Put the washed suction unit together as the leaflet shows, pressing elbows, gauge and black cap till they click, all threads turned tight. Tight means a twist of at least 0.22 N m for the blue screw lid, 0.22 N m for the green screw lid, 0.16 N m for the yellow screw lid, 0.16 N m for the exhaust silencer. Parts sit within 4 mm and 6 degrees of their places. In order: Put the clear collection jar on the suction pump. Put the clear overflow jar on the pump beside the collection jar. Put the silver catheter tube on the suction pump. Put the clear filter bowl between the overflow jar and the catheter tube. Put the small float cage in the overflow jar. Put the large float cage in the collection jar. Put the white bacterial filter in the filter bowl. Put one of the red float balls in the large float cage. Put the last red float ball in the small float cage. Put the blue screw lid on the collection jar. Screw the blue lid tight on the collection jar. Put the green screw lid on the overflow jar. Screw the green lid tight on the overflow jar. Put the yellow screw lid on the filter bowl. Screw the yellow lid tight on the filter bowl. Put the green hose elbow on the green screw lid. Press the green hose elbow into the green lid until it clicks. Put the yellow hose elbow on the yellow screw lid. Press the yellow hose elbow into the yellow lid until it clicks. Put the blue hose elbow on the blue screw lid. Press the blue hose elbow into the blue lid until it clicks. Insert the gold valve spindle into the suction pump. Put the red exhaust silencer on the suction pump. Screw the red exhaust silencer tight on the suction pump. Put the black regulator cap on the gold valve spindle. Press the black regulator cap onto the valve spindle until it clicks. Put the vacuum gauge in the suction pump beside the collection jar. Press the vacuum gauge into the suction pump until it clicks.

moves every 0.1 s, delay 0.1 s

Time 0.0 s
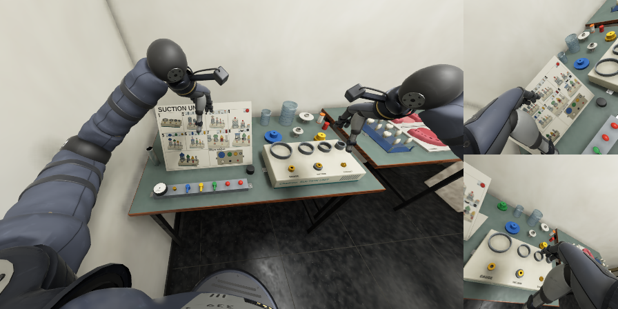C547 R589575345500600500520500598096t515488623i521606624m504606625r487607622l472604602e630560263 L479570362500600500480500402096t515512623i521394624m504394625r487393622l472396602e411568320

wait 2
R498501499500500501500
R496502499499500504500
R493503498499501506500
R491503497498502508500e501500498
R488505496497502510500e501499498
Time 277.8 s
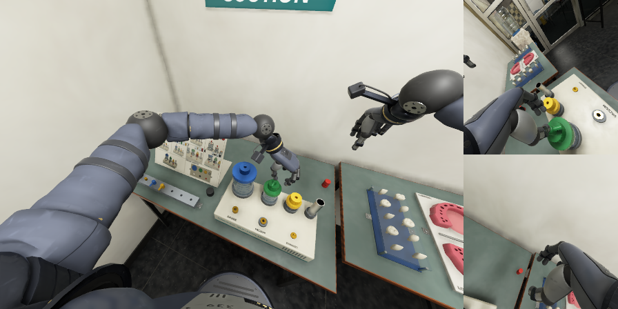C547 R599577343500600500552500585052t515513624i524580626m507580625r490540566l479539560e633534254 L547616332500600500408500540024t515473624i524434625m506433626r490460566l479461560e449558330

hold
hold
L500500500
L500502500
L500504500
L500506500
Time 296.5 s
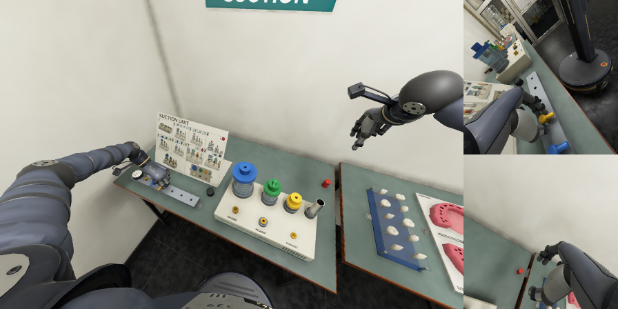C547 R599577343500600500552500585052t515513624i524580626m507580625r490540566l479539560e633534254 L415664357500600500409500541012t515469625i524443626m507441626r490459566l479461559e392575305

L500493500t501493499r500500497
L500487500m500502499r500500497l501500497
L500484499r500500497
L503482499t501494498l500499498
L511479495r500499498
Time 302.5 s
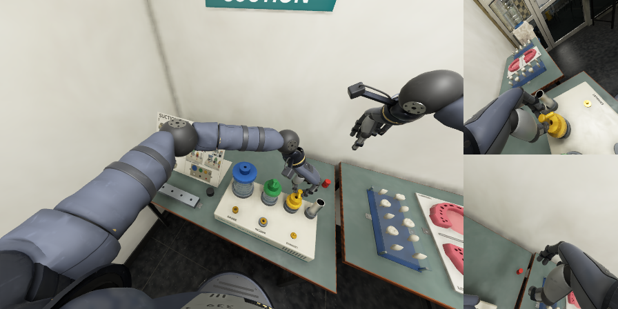C547 R599577343500600500552500585052t515513624i524580626m507580625r490540566l479539560e633534254 L565625324497600495406499533011t515468624i524443626m506441625r490457558l478459553e468562327

L500506500
L500506500
L500506500
L500506500
L500505500
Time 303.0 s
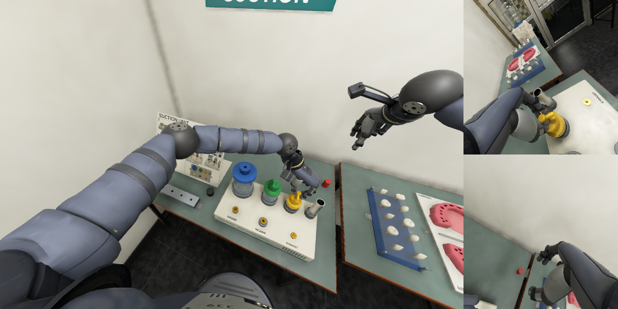C547 R599577343500600500552500585052t515513624i524580626m507580625r490540566l479539560e633534254 L565628324497600495406499533011t515468624i524443626m506441625r490457558l478459553e468564327

L500505500
L500506500
L500506500
L499504500
hold
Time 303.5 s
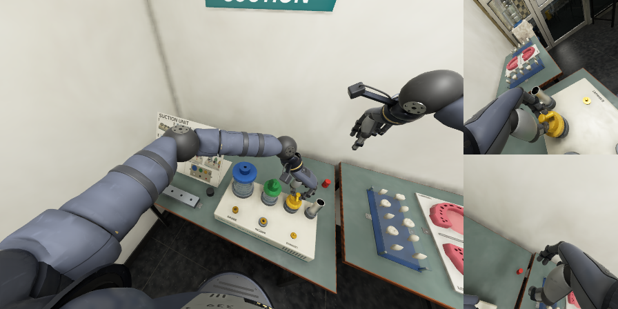C547 R599577343500600500552500585052t515513624i524580626m507580625r490540566l479539560e633534254 L565631324497600495406499533011t515468624i524443626m506441625r490457558l478459553e468566326

Lt501493498m500502499
hold
hold
L500501500t501496499i500503499m500501500
Lt501500500i500499500m500500501
Lt500501500i500498500m500498500
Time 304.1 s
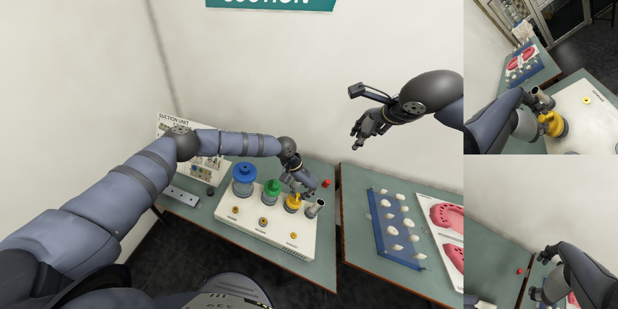C547 R599577343500600500552500585052t515513624i524580626m507580625r490540566l479539560e633534254 L565631324497600495406499533011t515468624i524443626m506441625r490457558l478459553e468566326

Lt500503500i499497500m500497500
Lt500504500i500496500m500496500
Lt500505500i500491500m500495500r500500502l500500502
Lt500502500i500493500r500500503l501502503
Li500496499r500502506l501502503
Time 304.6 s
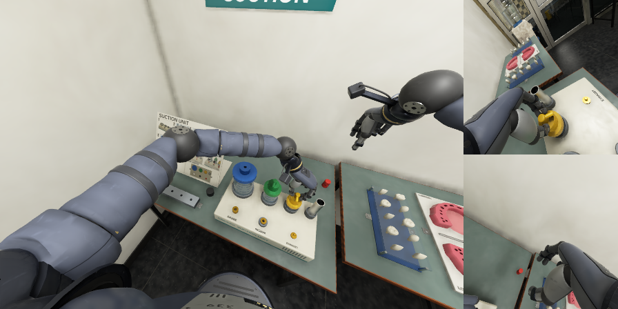C547 R599577343500600500552500585052t515513624i524580626m507580625r490540566l479539560e633534254 L565632324497600495406499533019t515472624i524439626m506437625r490457558l478459553e468566326

Lm500499500l501501503
Ll500500502
Lr500500502l500500502
Lr500500502l500500502
L500495499
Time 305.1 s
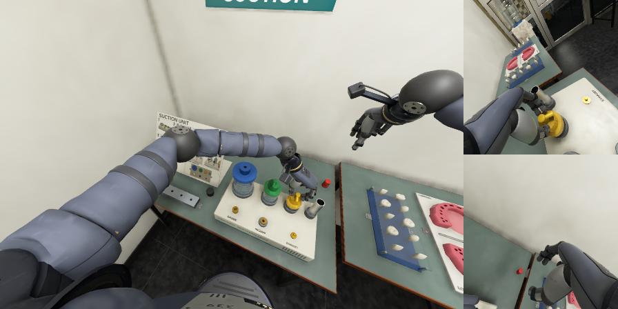C547 R599577343500600500552500585052t515513624i524580626m507580625r490540566l479539560e633534254 L565631324497600495406499533024t515473624i524433625m506434625r490459565l479461558e468566326

L499488499501500499500l500500501
L500483499502500499500l500500501
L502482499502500499500e498486502
L506486497502500499500e503488501
L511495496502500499500e507498498
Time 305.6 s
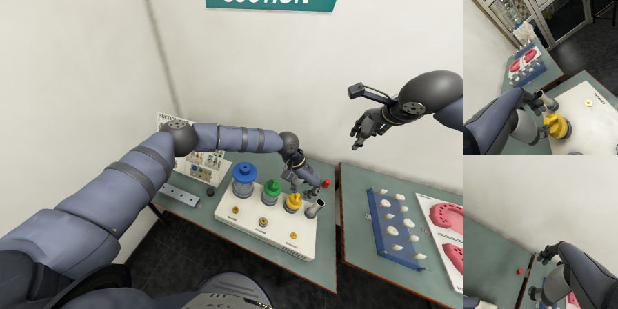C547 R599578343500600500552500585052t515513624i524580626m507580625r490540566l479539560e633534254 L565626324498600497406499533024t515473624i524433625m506434625r490459566l478461560e467562327

L512503495502500499500e510506497
L508507497e506510497
L503507499501500499500e501510498
L500503500
hold
